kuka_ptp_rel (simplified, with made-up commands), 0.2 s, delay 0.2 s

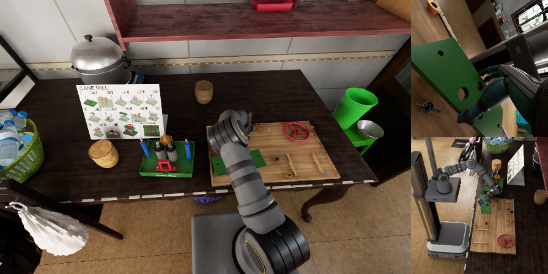R joints -22 69 -41 78 33 88 139, 423 -36 810, -5 20 -98, -98 -18 1, 81, tips 15 -15 100, 25 83 105, 1 82 108. Torso joints 578. Base. Camera 16 154 1543, 61 -4 -79, -7 -100 0

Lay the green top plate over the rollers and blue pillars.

PTP_REL {A1 -4.51, A2 -1.47, A3 -1.22, A4 0.02, A5 -2.82, A6 0.54, A7 -3.45}
GRIP(69.8)
